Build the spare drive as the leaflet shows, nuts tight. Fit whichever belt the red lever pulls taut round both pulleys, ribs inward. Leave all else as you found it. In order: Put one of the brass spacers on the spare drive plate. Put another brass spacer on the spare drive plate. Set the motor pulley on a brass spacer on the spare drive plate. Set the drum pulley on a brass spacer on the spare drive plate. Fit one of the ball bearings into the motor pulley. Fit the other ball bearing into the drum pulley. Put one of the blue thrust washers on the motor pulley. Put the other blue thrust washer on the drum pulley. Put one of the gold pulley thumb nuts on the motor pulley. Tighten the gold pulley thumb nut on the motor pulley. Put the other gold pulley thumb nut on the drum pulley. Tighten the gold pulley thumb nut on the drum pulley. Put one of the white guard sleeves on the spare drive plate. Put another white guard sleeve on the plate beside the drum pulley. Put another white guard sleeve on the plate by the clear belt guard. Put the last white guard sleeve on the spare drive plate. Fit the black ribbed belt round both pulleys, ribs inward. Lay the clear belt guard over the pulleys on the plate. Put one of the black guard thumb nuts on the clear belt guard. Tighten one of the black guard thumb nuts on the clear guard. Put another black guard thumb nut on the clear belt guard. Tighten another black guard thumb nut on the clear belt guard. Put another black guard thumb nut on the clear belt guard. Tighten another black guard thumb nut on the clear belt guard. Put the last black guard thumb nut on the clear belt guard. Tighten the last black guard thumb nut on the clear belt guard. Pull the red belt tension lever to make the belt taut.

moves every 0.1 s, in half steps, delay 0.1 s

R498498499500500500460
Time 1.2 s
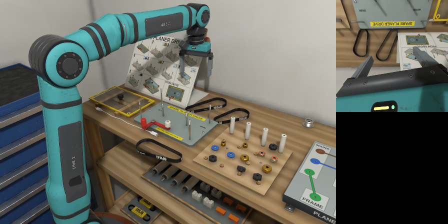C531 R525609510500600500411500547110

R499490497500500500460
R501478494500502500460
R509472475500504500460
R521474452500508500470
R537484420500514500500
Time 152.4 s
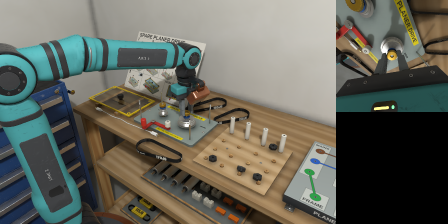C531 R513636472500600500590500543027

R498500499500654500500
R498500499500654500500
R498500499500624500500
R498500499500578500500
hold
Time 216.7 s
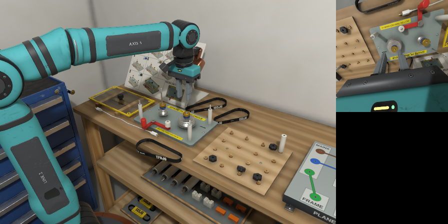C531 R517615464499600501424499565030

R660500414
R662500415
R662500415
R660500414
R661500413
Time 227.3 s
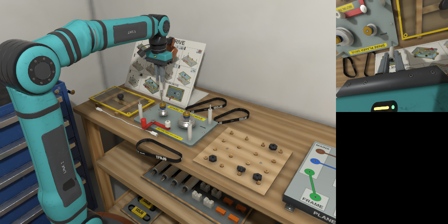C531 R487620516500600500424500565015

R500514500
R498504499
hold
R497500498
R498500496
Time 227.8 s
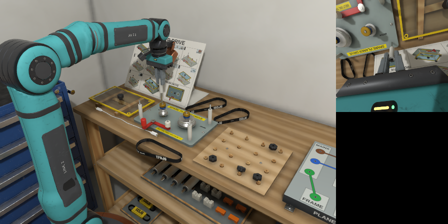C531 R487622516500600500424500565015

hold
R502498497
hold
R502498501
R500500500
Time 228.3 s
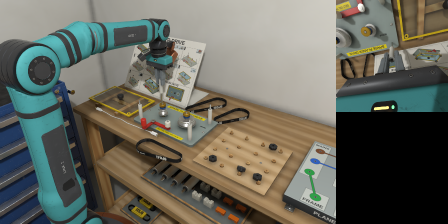C531 R487623516500600500424500565015

R498502499
hold
hold
hold
hold
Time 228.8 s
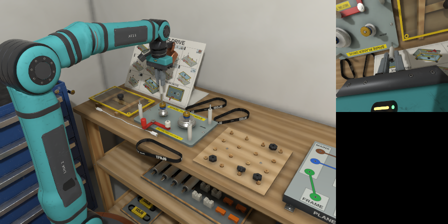C531 R487623516500600500424500565015

R498512499
R498526499
R498546499
R499558497
R499564497
R499564497
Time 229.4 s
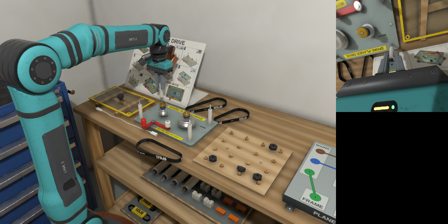C531 R487630516500600500424500565015

R498552499
R500538500
R498520499
hold
hold
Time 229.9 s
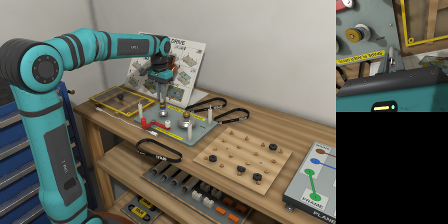C531 R487639516500600500424500565015

hold
R499498497500500500523
R499490497
R499462497
R499432495500502500500
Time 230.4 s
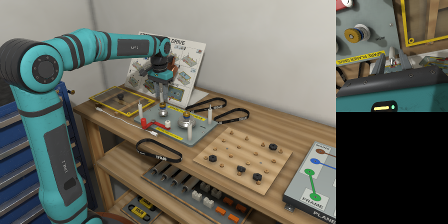C531 R487639516500600500424500565038

R498408483500508500500
R497402461500516500500
R496422426500532500500
R494450395500544500500
R492478369500556500500
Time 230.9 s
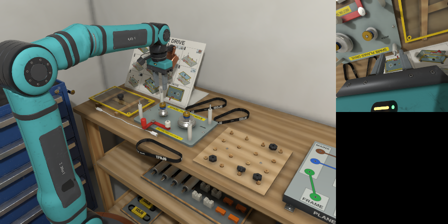C531 R487623509500600500430500572038

R491492352500562500500
R490496344498566499500
R491496343498568499500
R492498341498570499500
R492498341498570499500
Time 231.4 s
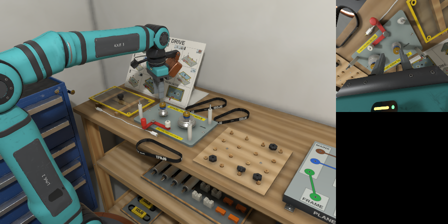C531 R486622481500600500466500594038

R490498340498568499500
R490498340498568499500
R490498340498568499500
R491498343498568499500
R491498352498564499500
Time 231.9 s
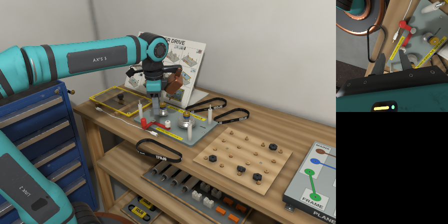C531 R485622454500600500507500600038

R492500369498556499500
R495514400498542499500
R497532434498528499500
R499546462
R501550482
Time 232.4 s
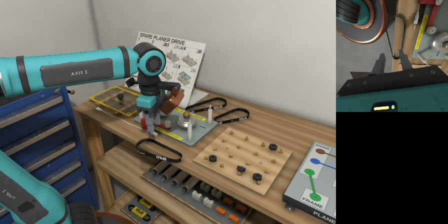C531 R484624429500600500543500590038

R501538494
hold
R501508498
hold
hold
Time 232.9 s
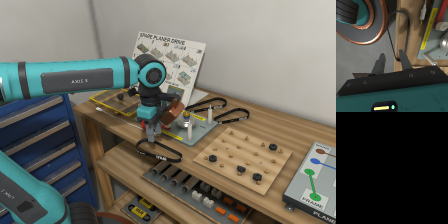C531 R484630428501600500544500590038

hold
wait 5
R498512499500500500484
R498528499
R498556499502498501500
R501580498502496501500
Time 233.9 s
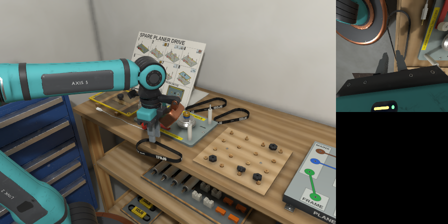C531 R484634428500600499544500590022

R501594498
R501592498500496500500
R498574499
R498554499
R498530499
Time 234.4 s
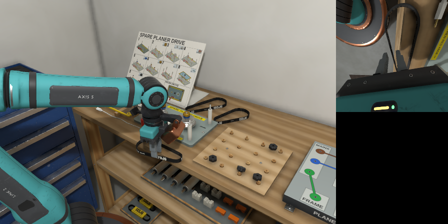C531 R484649428500600500542500591022

hold
hold
hold
hold
R499500497500500500478
hold
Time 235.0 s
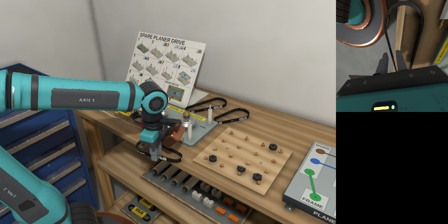C531 R484652428500600500542500591022

hold
R500498500
hold
hold
hold
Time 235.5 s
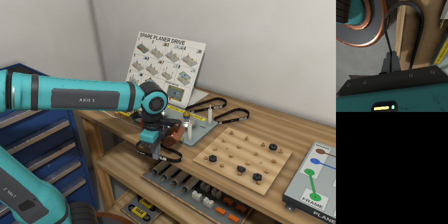C531 R484652428500600500542500591003

R499480497
R499458497
R498416499
R500382500500498500500
R501360505500490500500
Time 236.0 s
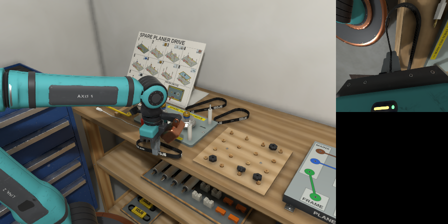C531 R484645428500600500542500591003

R505358515500476500500
R512388535500450500500
R520426553500424500500
R525462570499400502500
R529484579501386503500
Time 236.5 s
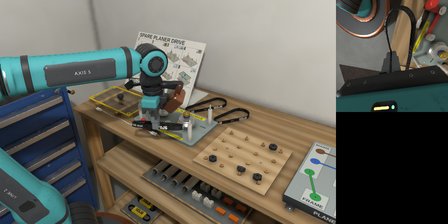C531 R486622435501600499508501600003

R530496584502378501500
R532498585502376501500
R532500585502374501500
R532498585502374501500
R530500584502374501500
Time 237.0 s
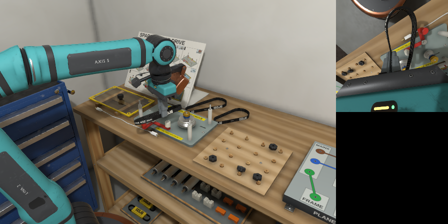C531 R492622452500600499432501573003

R530498584502374501500
R530498584500374500500
R530498584500376500500
R529500586500376500500
R529498586502376501500
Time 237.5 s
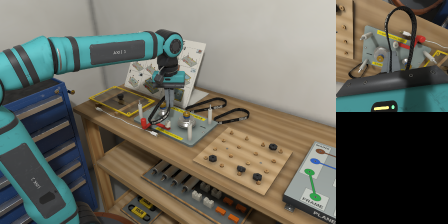C531 R498622467500600499400500506003

R530498584502374501500
R530498584502376501500
R528502576500388500500
R523506564500404500500
R515520546500432500500
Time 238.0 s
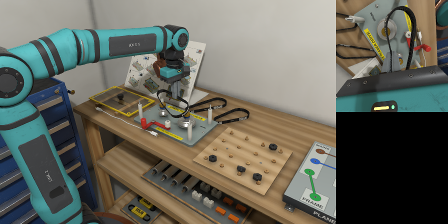C531 R504622483500600499427500432003

R508530526500458500500
R503530511
hold
hold
hold
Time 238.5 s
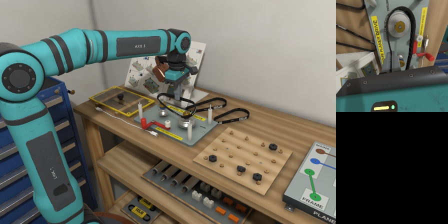C531 R505627488500600499446500416003

hold
R497512501
R497526501
R497540501
R497546498
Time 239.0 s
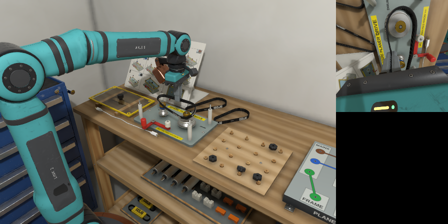C531 R505630488500600499446499416003

R497542498
R497534498
R498530499
R498526499
R498526499
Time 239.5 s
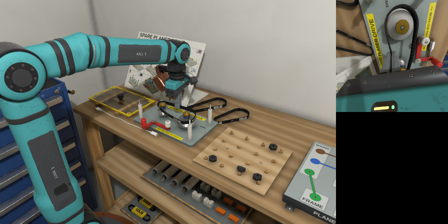C531 R505637488500600499446500416003

R498526499
R498526499
R498526499
R498524499
R498522499
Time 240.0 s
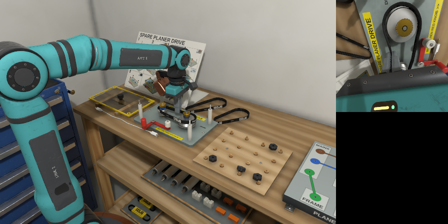C531 R505643488500600499446499416003

hold
hold
hold
R498500499502500501500
hold
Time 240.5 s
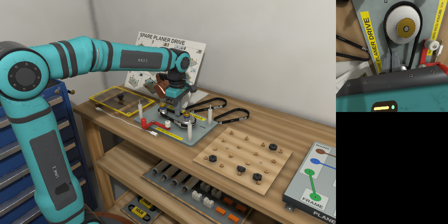C531 R505645488500600499446500416003

hold
hold
hold
hold
R498496499500500500513
R498488499
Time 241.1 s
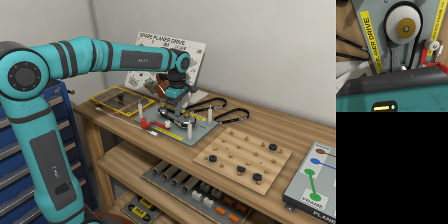C531 R505645488500600500446500416003

R498460499
R498426499
R488396505500508500500
R473384515500518500500
R446406534500536500500
